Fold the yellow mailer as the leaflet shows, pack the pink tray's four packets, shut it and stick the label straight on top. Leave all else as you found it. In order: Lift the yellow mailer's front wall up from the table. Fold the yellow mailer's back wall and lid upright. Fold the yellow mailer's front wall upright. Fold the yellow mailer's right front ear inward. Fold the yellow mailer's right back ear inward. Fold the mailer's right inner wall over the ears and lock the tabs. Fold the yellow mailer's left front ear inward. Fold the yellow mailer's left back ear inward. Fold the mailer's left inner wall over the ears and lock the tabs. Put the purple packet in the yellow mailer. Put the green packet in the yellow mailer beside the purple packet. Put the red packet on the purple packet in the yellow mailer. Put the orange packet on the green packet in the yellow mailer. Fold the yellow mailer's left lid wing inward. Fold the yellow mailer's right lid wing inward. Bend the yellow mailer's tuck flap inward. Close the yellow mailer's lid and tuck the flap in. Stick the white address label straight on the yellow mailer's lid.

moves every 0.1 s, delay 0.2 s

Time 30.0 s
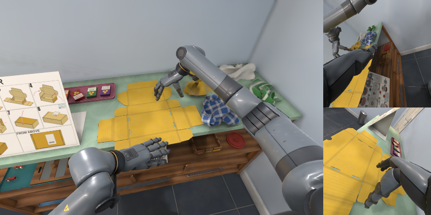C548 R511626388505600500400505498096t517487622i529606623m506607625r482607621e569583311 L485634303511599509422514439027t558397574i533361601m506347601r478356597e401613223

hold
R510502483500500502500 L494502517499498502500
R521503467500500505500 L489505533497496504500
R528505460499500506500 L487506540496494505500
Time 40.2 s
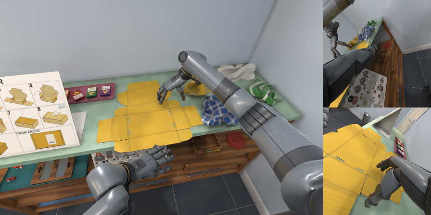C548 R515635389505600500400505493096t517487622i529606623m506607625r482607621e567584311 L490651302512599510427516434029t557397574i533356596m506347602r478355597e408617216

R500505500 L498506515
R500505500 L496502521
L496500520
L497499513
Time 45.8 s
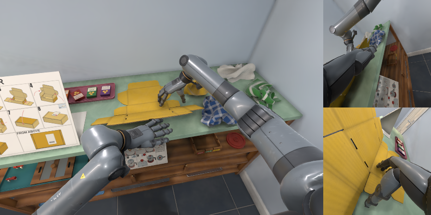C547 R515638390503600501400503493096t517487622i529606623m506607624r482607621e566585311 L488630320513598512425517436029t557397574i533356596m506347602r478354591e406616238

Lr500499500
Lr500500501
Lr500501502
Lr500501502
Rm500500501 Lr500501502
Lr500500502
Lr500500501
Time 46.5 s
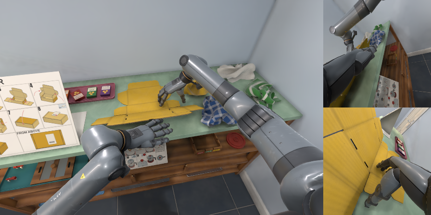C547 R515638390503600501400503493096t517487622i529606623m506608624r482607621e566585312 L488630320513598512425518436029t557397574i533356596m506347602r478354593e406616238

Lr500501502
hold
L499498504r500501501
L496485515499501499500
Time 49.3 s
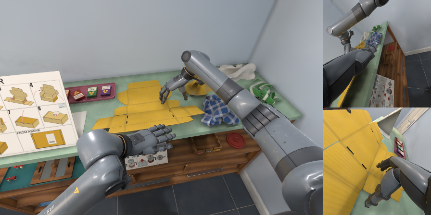C548 R518630389504600501400505493096t517487622i529606623m506607625r482607621e571583311 L489622311508599507425511435029t557397574i533356596m506347602r478355597e407616240

R530478493495506501500 L493510539495499506500
R514480492487516503500e514494497 L494523539496496504500
R496482491479525506500e507497498 L498528534498494502500
R486482492475530507500 L506532523501490500500
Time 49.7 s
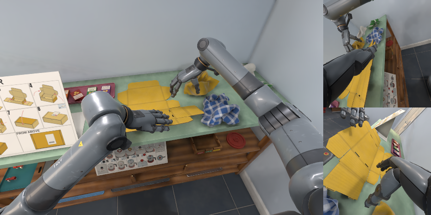C548 R531618386503600495400503500096t517487622i529606623m506607625r482607621e581580308 L485618327496600497423495436029t557397574i533356596m506347602r478355597e411610261

R483483493475531507500 L512535512504485497500
R482484496475531508500 L515536504505485496500
R483485500476531508500 L513535501505488497500
R484486505476531507500 L508533500503493498500
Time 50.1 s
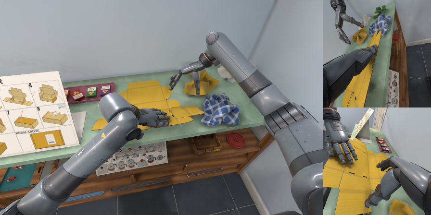C548 R526611382486593467407500537096t517487622i529606623m506607624r482607621e582580307 L488630335497600496433495426029t557397574i533356596m506347602r478356597e415613259

R486489509475531507500 L503531499
R487491512475532508500 L501526499501499500500
R489493513475532508500 L500520499
R493496516476531507500 L501511499
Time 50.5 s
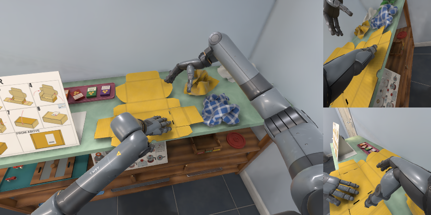C548 R517604384452571448437513577096t517487622i529606623m506607624r482607621e582584305 L492645335500600500442500418029t557397574i533356596m506347602r478356597e418618252

R496499519476531507500e504504495
R499504521475531508500e505504495 L500505500m500504504r500500499
R501508522475532508500 Lm500504505
R504511522475532507500 Li500501500m500505505r500501501
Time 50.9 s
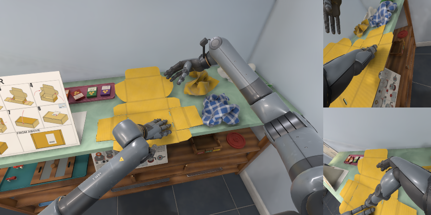C547 R514601391426549455469535588096t517487622i529606623m506607624r482607621e583585305 L492648336501600502443502418030t557397574i533356596m506344598r478355596e418618251

R506514522476531507500
R510519521476532507500 Lm500506506
R513521519476532507500 Lm500504505
R514522517476530507500 Lm500506507
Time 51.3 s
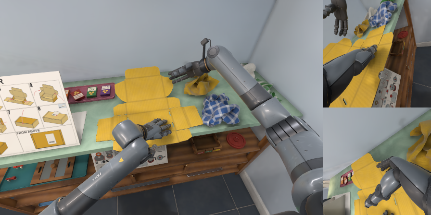C547 R515605401406527481502564577096t517487622i529606623m506607624r482607621e584588302 L492648336501600503443503418030t557397574i533357597m506345598r478355596e418618250

R513520515479527507500 Li500499498m500506507
R508514510487517504500 Li500499498m500505506
R503506504 Li500499497
Li500499497m500505507
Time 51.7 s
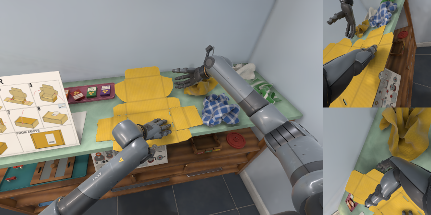C548 R520613409403515517521587545096t517487622i529606623m506607624r482607621e584591300 L492648336501600503443503418029t557397574i533358598m506345599r478356597e418618250

R500500500500500500500 Li500499497m500506507
Li500498496m500507508
Li500498495m500508508
Li500497493
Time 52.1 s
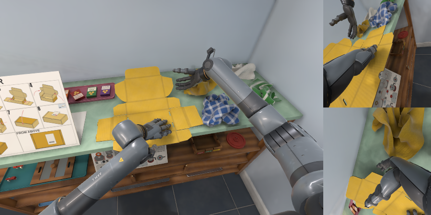C547 R521614410403515522522589540096t517487622i529606623m506607624r482607621e584591300 L492648336501600503443503418029t557397574i533358598m506345599r478356597e418618250

Li500497495m500508509
Li500501501
Li500502504
Lm500509510
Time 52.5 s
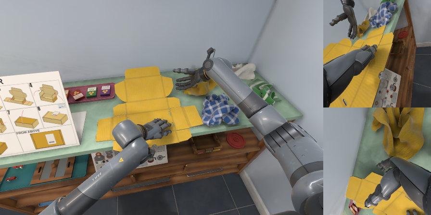C548 R521614410403515521522589540096t517487622i529606623m506607624r482607621e584591300 L492648336501600503443503418030t557397574i534355592m506345599r478356597e418618250

Li500501502
hold
Lm500509510
hold
hold
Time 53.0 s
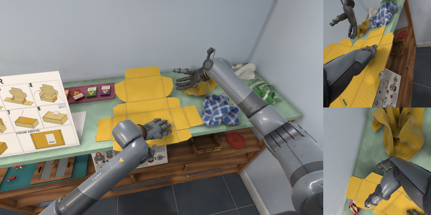C548 R521614410403515521522589540096t517487622i529606623m506607624r482607621e584591300 L492648336501600503443504418029t557397574i533357596m506346600r478356597e418618250

Lm500510510
hold
Lm500510510
Lm500510510
hold
Lm500511510
Lm500511511
hold
Lm500511511
R497504503497502499500 L498507498497501502500
R490511507490506496500 L495512499497502502500
R481513507487507495500 L493514499496502502500m500511512
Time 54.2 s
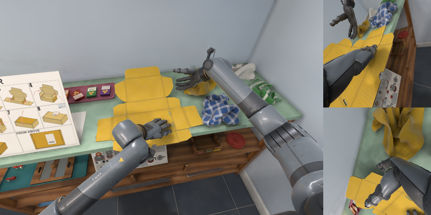C548 R521615411404515522523589538096t517487622i529606623m506607624r482607621e583591301 L492648336501600504443504418029t557397574i533357596m506347600r478356597e418618250

R472508502492504496500
R467504497 Lm500513514
R466501495 Lm500513514
R469500495
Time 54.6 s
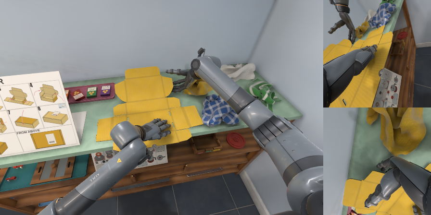C547 R512618412406523526530592526096t517487622i529606623m506607624r482607621e578589305 L491649337502600505441505420030t557397574i533357595m506344598r478355596e417618250

R477500495501500501500 Li500501502
R486495491506496503500e505505495 Lm500514514r500501501
R498486485515487507500e520508486 L498510499494500503500
R506480480521480510500i500499500 Lm500515515
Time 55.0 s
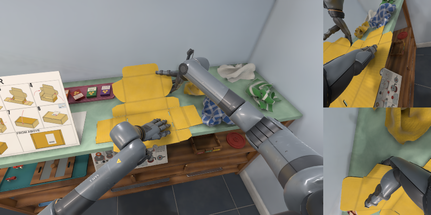C547 R501618409405521525528591530096t517487622i529607623m506607624r482607621e574592305 L491649336503600506441506420030t557397574i533357596m506345599r478356597e417618249

R510480480521476511500 Lm500516515
R510483482519473510500i500499500
R510487485516470508500 Li500501500m500517516
R509488485516469505500
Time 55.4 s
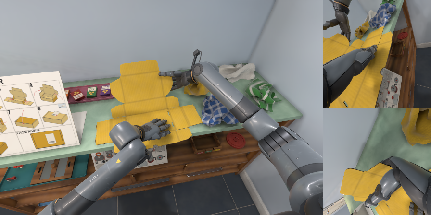C547 R503609400400505500504581558096t517487622i529606623m506607624r482607621e581595300 L491649337503600506441506420029t557397574i533357597m506346600r478356597e416618249

R509488482518469502500 Li500500499m500517516
R507491477520472498500 Lm500517516
R505493471523476493500 Li500499498
R503497466526481489500 Li500499497m500517516
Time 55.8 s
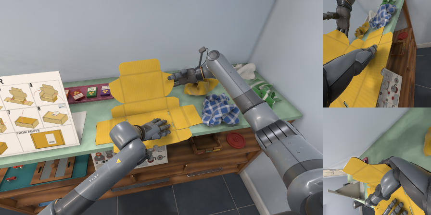C547 R507604390409506458471564571096t517487622i529606623m506607624r482607621e579592303 L491649337503600506441507420028t557397574i533358598m506346600r478356597e416618249

R503504463527484487500 Li500499497
R504510463527483488500i500501500r500498501 Li500499496m500518516
R508515466526480493500r500497501 Li500498495
R511519472525477498500r500496501 L498512498495500503500i500498495
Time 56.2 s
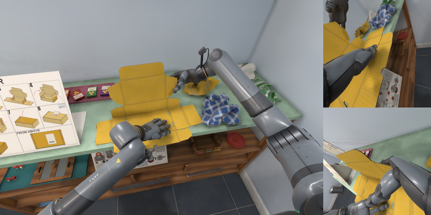C547 R509605375427540444459540582096t517487622i529606623m506608624r482609620e585592299 L491649337503600506441507420028t557397574i533358598m506346600r478356597e416618249

R512522477524475500500 L498514498497500501500i500499500
R513524481521475501500 L498515498499500499500m500518516
R513527485518475502500m500498500r500498501 L498516498500500499500
R512528490511477502500m500498501 L498516499501499499500i500501502m500518516
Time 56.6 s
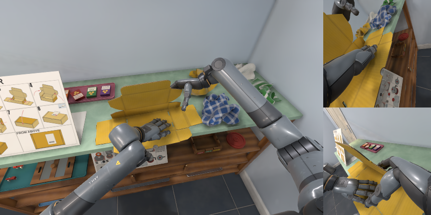C547 R514614363449565444433511574096t517487622i529607623m506608624r482607621e591595292 L491650337505599509441510420029t557397574i534356594m506347601r478356597e416618248

R510526495503481502500 L498515498500499499500i500501501
R507521498498487502500m500498501 L498513498498500500500m500518516
R503515498497493501500 Lm500518517
R501511497 Lr500499500
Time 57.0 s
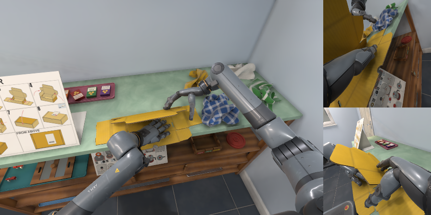C547 R519625359464571439413499549096t517487622i529607623m506607625r482607621e587597294 L491652337511598517442520421028t557397574i533357597m506347601r478356597e415620242

R500510497497499499500
hold
Lm500517516r500500499
Lr500501500
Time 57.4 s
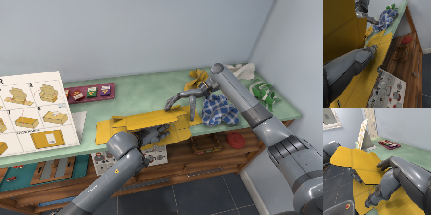C547 R520626359464570439412496548096t517487622i529607623m506608625r482608621e586597294 L491652338511598517442520421028t557397574i533357596m506347601r478355597e415620242

Rr500496501 Lm500517515
Lm500516515
Rm500497500
Lm500517515
Rm500497501r500496502
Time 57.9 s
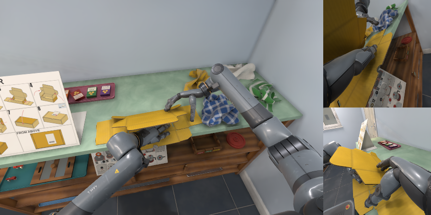C547 R520626359464570439412496548096t517487622i529607623m506608624r482608620e586597294 L491652338511598517442520421029t557397574i533357596m506347601r478356597e415620242

Rr500495502
Lm500518516
hold
Rm500496501
Rr501495502
hold
Rr501494503
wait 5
Rr501494501
hold
Lm500519516
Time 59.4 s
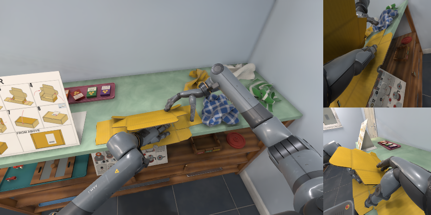C547 R520626359464571439412496548096t517487622i529607623m506607625r482607621e586597294 L491652338511598517442520421028t557397574i533357596m506347601r478356597e415620242

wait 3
Rm500498500
Lm500519517
hold
Rm500498501
Lm500519517
hold
Rr501493503
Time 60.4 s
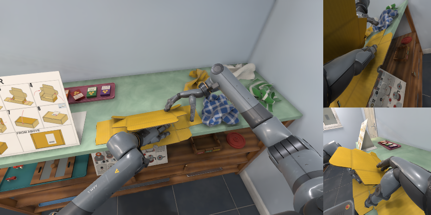C547 R520626359464570439412496548096t517487622i529607623m506607625r482607621e586597294 L491652338511598517442520421028t557397574i533357596m506347601r478356597e415620242

hold
hold
hold
hold
Rr501493502
hold
Rm500498500
Lm500518516
hold
hold
Rm500499500
hold
Rr501493501
hold
hold
hold
Rm500499501
Rr501492503
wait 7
Rr501492503
hold
hold
hold
hold
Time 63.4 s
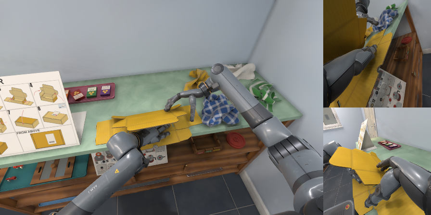C547 R520626359464571439412496548096t517487622i529607623m506607625r482607621e586597294 L491652337512598517442520421028t557397574i533357596m506347601r478356597e416620242

hold
hold
Rr501491502
Rm500499500
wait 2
R500506498496500496500
R497497500498505495500 Lm500519517
R494486502499511495500
R490476506494517495500
R488471510488523496500m500501500r500496501
